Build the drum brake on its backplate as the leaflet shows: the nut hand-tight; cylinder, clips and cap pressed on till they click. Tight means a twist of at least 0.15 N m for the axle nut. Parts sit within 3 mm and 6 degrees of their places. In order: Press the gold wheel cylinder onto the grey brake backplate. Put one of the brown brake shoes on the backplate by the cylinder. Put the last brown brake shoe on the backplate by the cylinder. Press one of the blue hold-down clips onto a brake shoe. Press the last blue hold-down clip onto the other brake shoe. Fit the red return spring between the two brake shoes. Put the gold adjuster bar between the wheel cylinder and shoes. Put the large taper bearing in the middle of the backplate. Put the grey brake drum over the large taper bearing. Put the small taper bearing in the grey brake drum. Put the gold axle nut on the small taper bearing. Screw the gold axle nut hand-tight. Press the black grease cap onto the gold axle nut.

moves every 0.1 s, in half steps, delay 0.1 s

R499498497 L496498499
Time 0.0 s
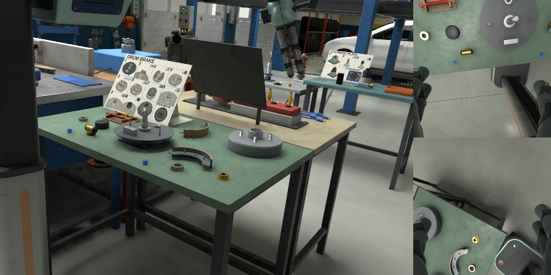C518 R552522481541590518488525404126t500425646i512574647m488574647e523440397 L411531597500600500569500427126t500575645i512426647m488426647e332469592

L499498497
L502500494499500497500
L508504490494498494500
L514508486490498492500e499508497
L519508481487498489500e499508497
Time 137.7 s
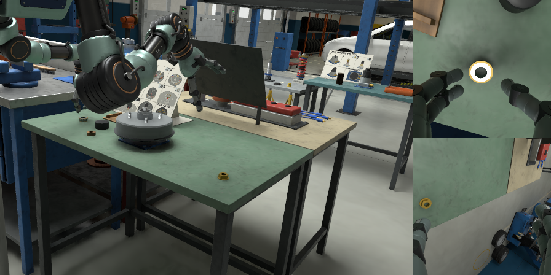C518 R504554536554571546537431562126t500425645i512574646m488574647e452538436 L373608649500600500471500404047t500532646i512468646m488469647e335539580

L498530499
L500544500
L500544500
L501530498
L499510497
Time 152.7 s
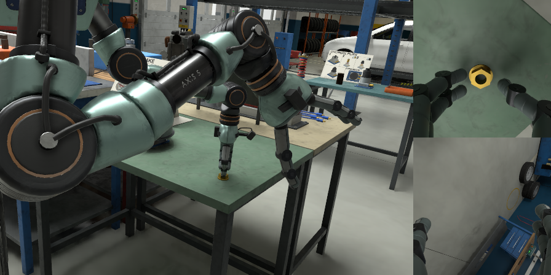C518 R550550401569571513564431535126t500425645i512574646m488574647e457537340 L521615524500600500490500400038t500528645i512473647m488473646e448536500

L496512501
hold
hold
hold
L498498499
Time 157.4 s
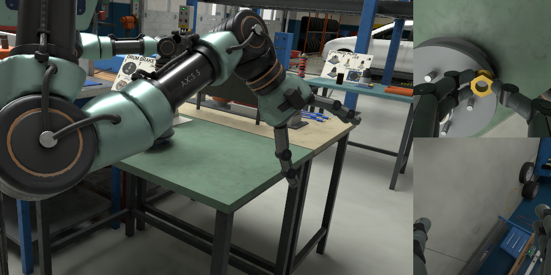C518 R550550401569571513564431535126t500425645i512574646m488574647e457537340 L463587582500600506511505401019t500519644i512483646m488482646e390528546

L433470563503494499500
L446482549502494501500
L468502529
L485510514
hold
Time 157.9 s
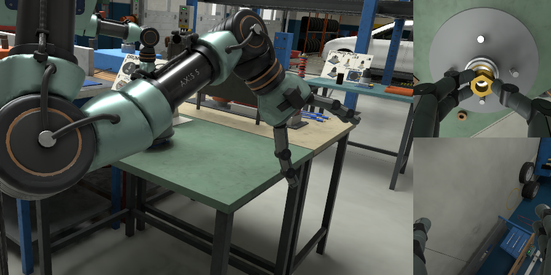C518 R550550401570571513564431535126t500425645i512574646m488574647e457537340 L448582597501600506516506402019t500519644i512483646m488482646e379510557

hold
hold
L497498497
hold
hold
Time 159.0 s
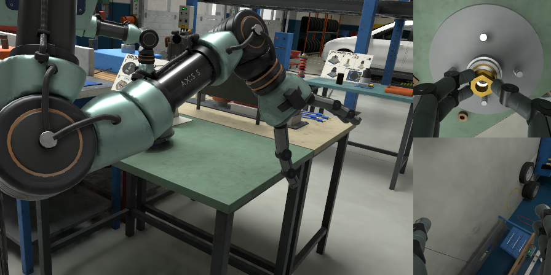C518 R550550401570571513564431535126t500425645i512574646m488574647e457537340 L448584597500600506516506402019t500519644i512483646m488482646e379510556

L499514496
L499512497
L499506497t500474488
hold
hold
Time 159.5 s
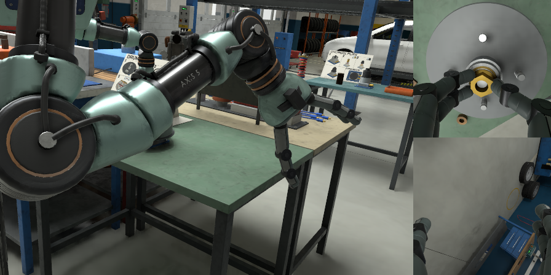C518 R550550401570571513564431535126t500425645i512574646m488574647e457537340 L448586597501600508516507402019t500519644i512483646m488482646e379512555

Lt500480492i500520492m500519492
Lt500493498i500507498m500507498
Lt500501500i500499500m500499500
Lt500502500i500498500m500498500
Lt500503500i500496500m500497500
Lt500504500i500497500m500497500
Li500497500
hold
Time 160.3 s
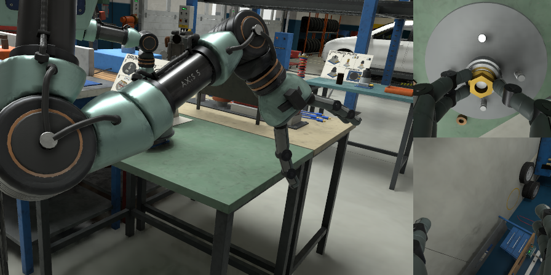C518 R550550401569571513564431535126t500425645i512574646m488574647e457537340 L448587597501600507516507402027t500522644i512479647m488478647e379513555

L498498499498500499500
L499494497491500501500t500501500
L499490497487500502500
L499492497489500500500i500497500m500499500
Lt500500501
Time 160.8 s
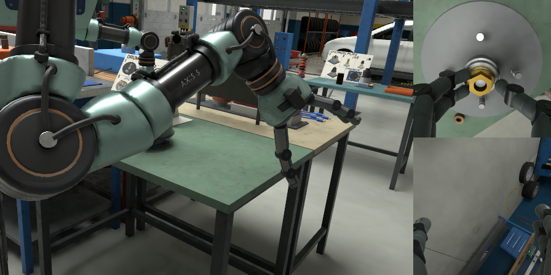C518 R550550401570571513564431535126t500425645i512574646m488574647e457537340 L448586597500600502516502401030t500525644i512478647m488477647e381513555

hold
Lt500501501m500499500
Lt500498501i500505500m500504500
Lt500497501m500505500
Lt500496501i500505500
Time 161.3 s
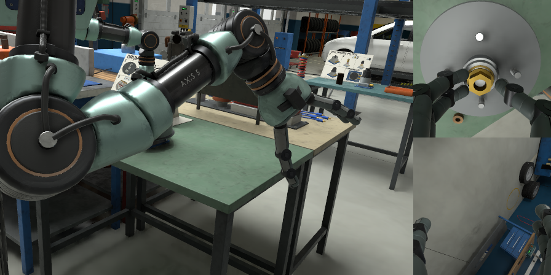C518 R550550401570571513564431535126t500425645i512574646m488574647e457537340 L448586597501600500516500401030t500524645i512477647m488477647e381513556

Lt500495500i500506500m500501500
Lt500494500i500500499
Lt500494500m500499500
Lt500495498i500506498m500505498
Lt500485493i500516495m500515495
Lt500479490i500522493m500521493
Li500520493m500519493
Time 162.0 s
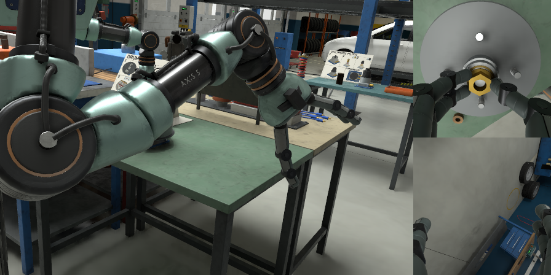C518 R550550401570571513564431535126t500425645i512574646m488574647e457537340 L448586597500600500516500401022t500518646i512479646m488478647e381513556

Lt500480490
Lm500517494
hold
L499496497500508500500
L499498497500546500500
L499498497500588500500
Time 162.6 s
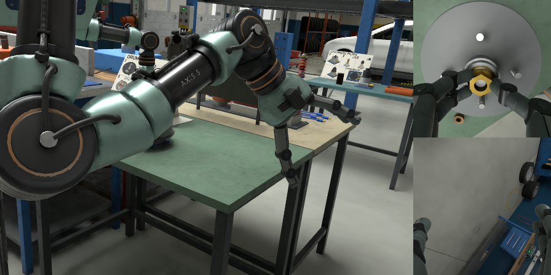C518 R550550401570571513564431535126t500425645i512574646m488574647e457537340 L448586597500600500514500401020t500518645i512481646m488480646e381513556

L499496497500608500500
L499496497500614500500
L499496497499612502500
L501496498499614502500
L501496498500616500500i500518493
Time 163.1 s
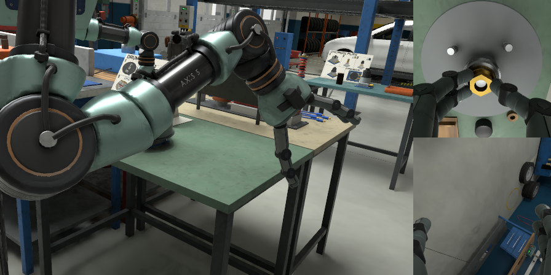C518 R550550401570571513564431535126t500425645i512574646m488574647e457537340 L447586597500600500438500421020t500518645i512481646m488481646e381513555

L501496496500616500500t500476488i500520492m500519493
L499496496500614500500t500473486i500522491m500520492
L501496496500614500500t500470484i500524490m500523491
L501496496500616500500
L502496494500614500500
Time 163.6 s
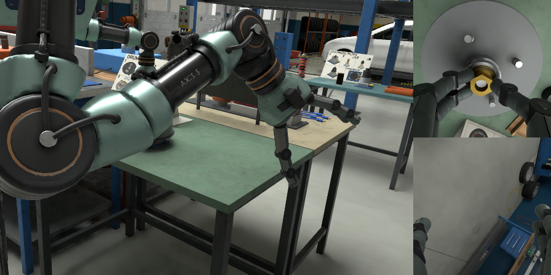C518 R550550401570571513564431535126t500425645i512574646m488574647e458537340 L447586597500600500403500525019t500518645i512482646m488481646e381513556

L502496494500616500500
L502496494500614500500
L502496494500612500500
L500496494500614500500
L501496492502614501500
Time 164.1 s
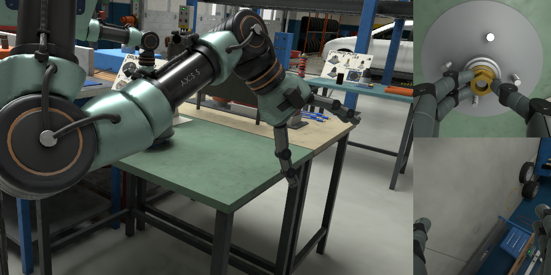C518 R550550401570571513564431535126t500425645i512574646m488574647e458537340 L447586598500600499472501596019t500518645i512482646m488482646e381513555

L501496492502612501500
L501496492500614500500
L501496492500608500500
L501496492501566498500
L499494491501528498500
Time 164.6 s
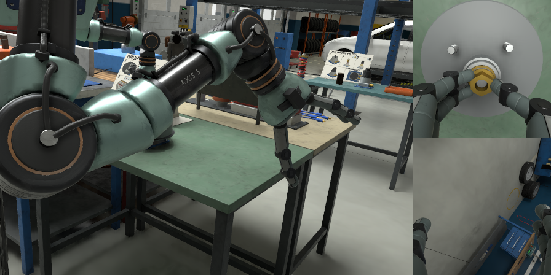C518 R550550401570571513564431535126t500425645i512574646m488574647e457537340 L448586598499600500567501574019t500518645i512482647m488482646e382514555

hold
hold
Lt500477489i500518493m500517493
Lt500492497i500506498m500506498
Lt500501500i500499500m500499500
Lt500502500i500498500m500498500
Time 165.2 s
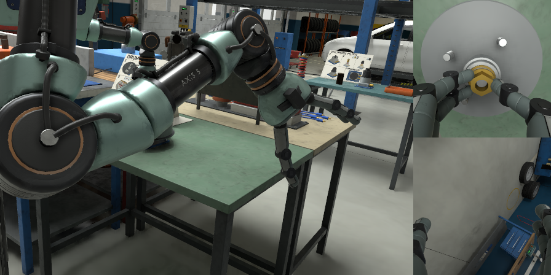C518 R550550401570571513564431535126t500425645i512574646m488574647e458537340 L448586597500600500576500565021t500520645i512482646m488482646e381513555

L500496494t500502500i500496500m500496500
Lt500503500i500495500m500495500
Lt500504500i500495500m500495500
Lt500504500
Lt500502500
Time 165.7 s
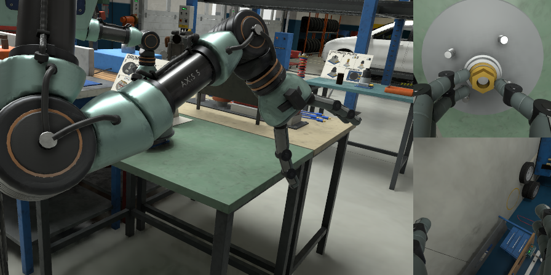C518 R550550401569571513564431535126t500425645i512574646m488574647e457537340 L448586597500600500576500565031t500525646i512476647m488476646e381513555

hold
L498498499500492500500
L499498497500454500500
L499498497500414500500
L499496497500396500500
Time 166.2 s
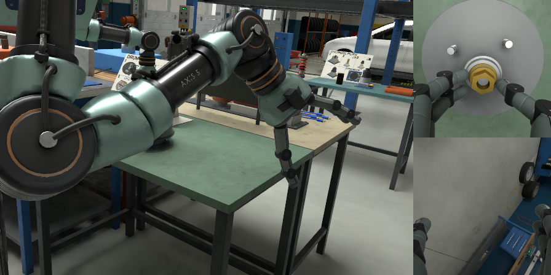C518 R550550401570571513564431535126t500425645i512574646m488574647e457537340 L448586597500600500566500575034t500526646i512475647m488475646e381513555

L498496499500392500500
L498496499500390500500
L499498497500390500500
L499498497500390500500
L499498497500390500500
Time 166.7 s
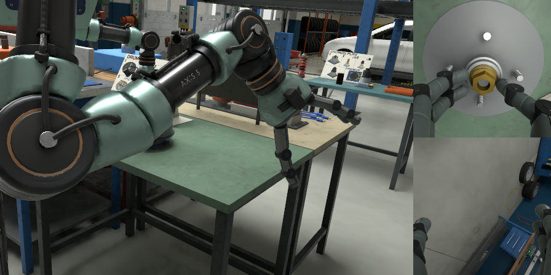C518 R550550401570571513564431535126t500425645i512574646m488574647e457537340 L448586597500600500464500593034t500526646i512475647m488475646e381513555

L499498497500390500500
L499498497500388500500
L499498497500390500500
L498498499502388501500
L498496499502388501500
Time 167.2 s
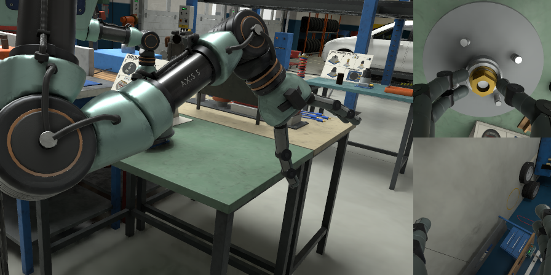C518 R550550401570571513564431535126t500425645i512574646m488574647e457537340 L448586597500600500402500519034t500526646i512475647m488475646e381513555

L499496497500392500500
L499498497500392500500
L499498497500390500500
L499498497501388498500
L498498499501390498500
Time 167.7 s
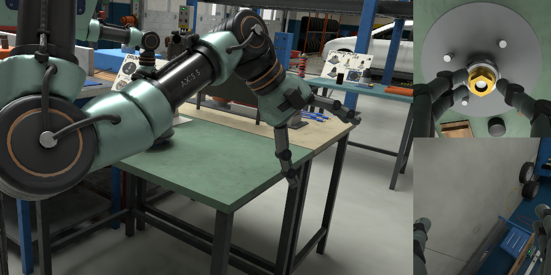C518 R550550401569571513564431535126t500425645i512574646m488574647e457537340 L448586597500600500432500427034t500526646i512475647m488475646e381513555

L499498497500390500500
L499498497500390500500
L499498497500390500500
L498496499500390500500
L499496497500390500500
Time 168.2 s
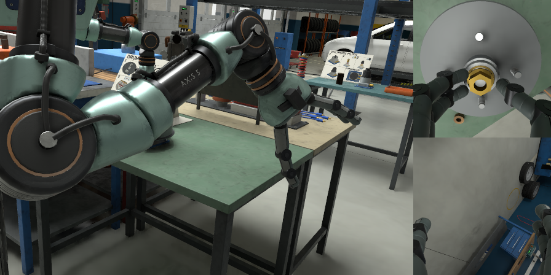C518 R550550401569571513564431535126t500425645i512574646m488574647e457537340 L448586597500600500526500403034t500526646i512475647m488475646e381513555

L499498497502390501500
L499498497500388500500
L499498497500392500500
L498498499500390500500
L499498497500396500500
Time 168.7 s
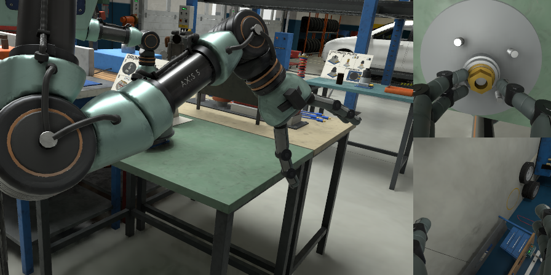C518 R550550401570571513564431535126t500425645i512574646m488574647e457537340 L448586597500600500595500469034t500526646i512475647m488475646e381513555

L498498499500416500500
L499500497502446501500
L499500497502474501500
L499498497500490500500
hold
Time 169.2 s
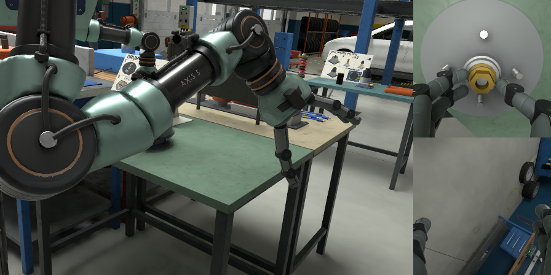C518 R550550401570571513564431535126t500425645i512574646m488574647e457537340 L448586597500600500597500523034t500526646i512475647m488475646e381514555

hold
Lt500495500i500505500m500504500
Lm500505500
Lt500495500i500505500
Lt500499500i500505500m500505500
Li500505500m500505500
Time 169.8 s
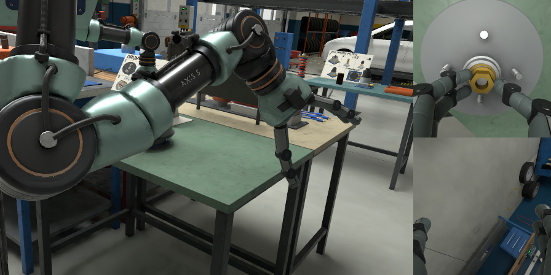C518 R550550401569571513564431535126t500425645i512574646m488574647e457537340 L448586597500600500597500524027t500523646i512479647m488479646e382514555

Li500505500
Li500501499m500505500
Lm500505500
Li500502499m500499500
Lt500487496i500511497m500508497
Lt500477491i500518494m500515493
Lt500476490i500519493m500517493
L498498499500508500500i500520493m500518492
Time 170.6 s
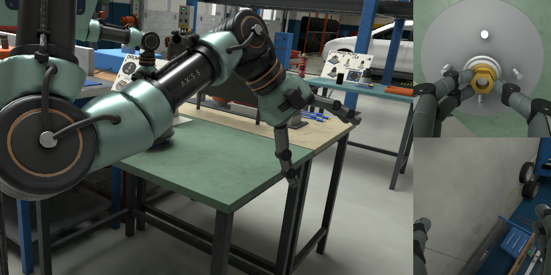C518 R550550401569571513564431535126t500425645i512574646m488574647e457537340 L448586597499600500597501523021t500521645i512482647m488484647e382514555

L498498499501546498500t500476489i500522491m500519491
L497498501501588498500t500477490i500521492m500518492
L499498502501610498500t500475488i500524490m500520491
L501498503501612498500t500473486i500526488m500522489
L501498503501616498500t500472486i500528488m500523489
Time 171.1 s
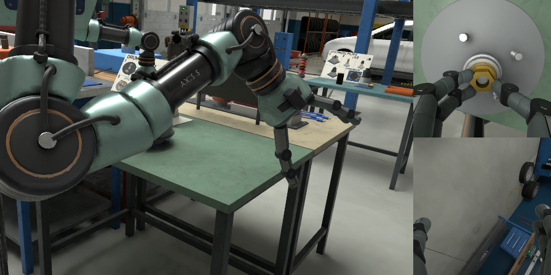C518 R550550401570571513564431535126t500425645i512574646m488574647e457537340 L447586596499600500592501462018t500519645i512482647m488486646e381514555

L504498501499614497500
L504498501499616497500t500472486
L506498500499614497500
L507498498499614497500
L508498496497614497500
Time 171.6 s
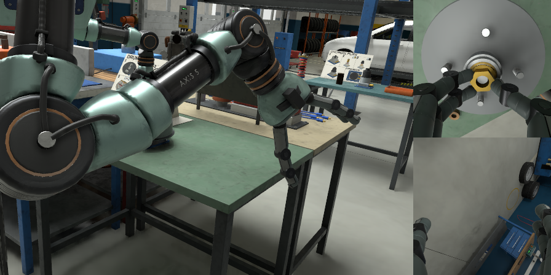C518 R550550401570571513564431535126t500425645i512574646m488574647e458537340 L446586597499600501515501401018t500519645i512482647m488486646e381513555

L508498494496616499500
L509498493498614499500
L508498490498616499500
L506498489496614501500
L507498487496616501500
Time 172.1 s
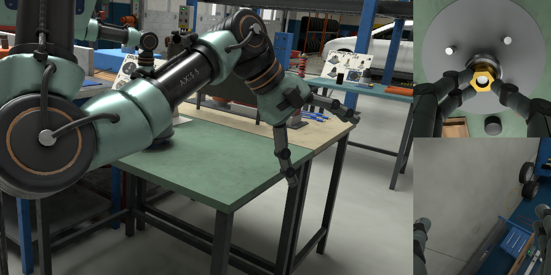C518 R550550401570571513564431535126t500425645i512574646m488574647e458537340 L447586598500600502423501437018t500519645i512482647m488486646e381513556

L505498487497616501500
L503498486497614501500
L501498485497614503500
L499498485497616503500
L497498484499616502500
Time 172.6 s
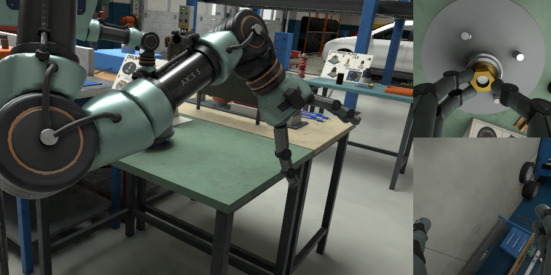C518 R550550401569571513564431535126t500425645i512574646m488574647e458537340 L448586598501600501406500535018t500519645i512482647m488486646e381513556

L495496485499614502500
L494496487499616504500
L493496489499616504500
L493496491501614503500
L490496492502616501500
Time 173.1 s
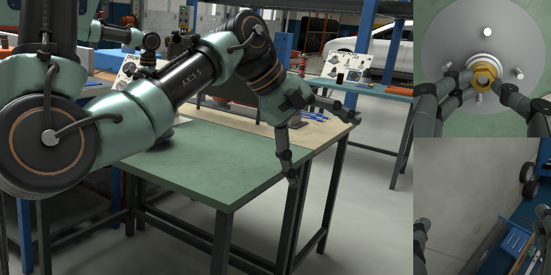C518 R550550401569571513564431535126t500425645i512574646m488574647e457537340 L449586597500600499482501598018t500519645i512482647m488486646e382513555

L491496495502616501500
L491496497502616501500
L492496497502606501500
L492496499502566501500
L493496502502528501500
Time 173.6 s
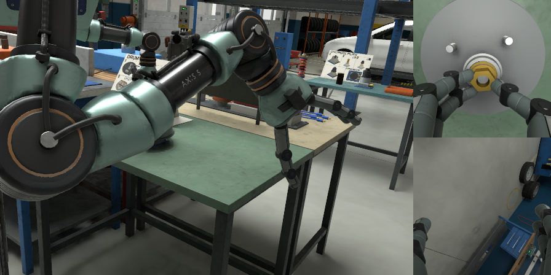C518 R550550401569571513564431535126t500425645i512574646m488574647e457537340 L448586596500600499567501574017t500519645i512482647m488487646e382514555

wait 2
Lt500479491i500521491m500517492
Lt500493498i500508498m500506498
Lt500501500i500499500m500499500
Lt500502500i500498500m500498500
Lt500503500i500496500m500496500
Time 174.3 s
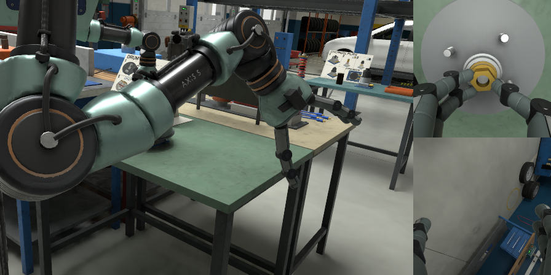C518 R550550401569571513564431535126t500425645i512574646m488574647e457537340 L448586596500600499576501565018t500520645i512482647m488487646e382514555

Lt500503500i500495500m500496500
Lt500506500i500494500m500490500
Lt500506500
hold
Lt500499500i500499499
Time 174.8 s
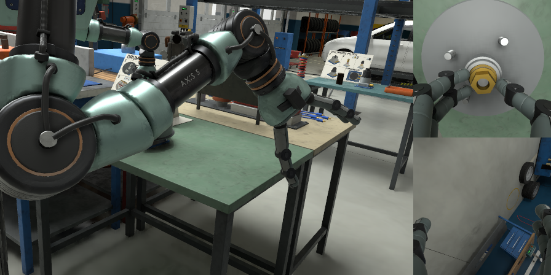C518 R550550401570571513564431535126t500425645i512574646m488574647e457537340 L448586597500600500576501566031t500526645i512476647m488480647e381513555

L499498497500492500500
L499498497500454500500
L499498497500414500500
L499498497500394500500
L499498497502390501500
